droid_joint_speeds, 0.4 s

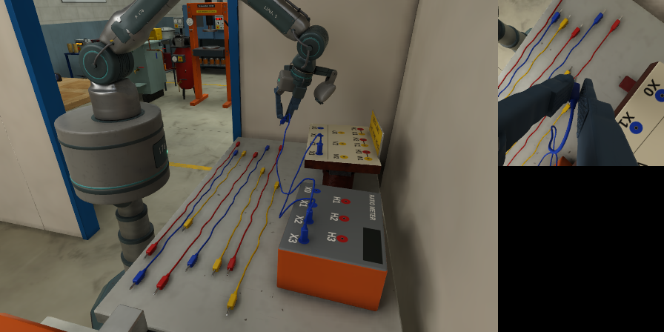R joints 11 45 82 15 70 65, 603 -56 207, -23 29 -93, 97 14 -20, 11. Torso joints 310. Base. Camera 503 -1032 532, -2 89 -46, 100 1 -2

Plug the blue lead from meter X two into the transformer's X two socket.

[-0.23, -0.06, -0.10, -1.05, -0.46, 0.65, 1.00, 0.000, 0.000, 0.000, 0.000]
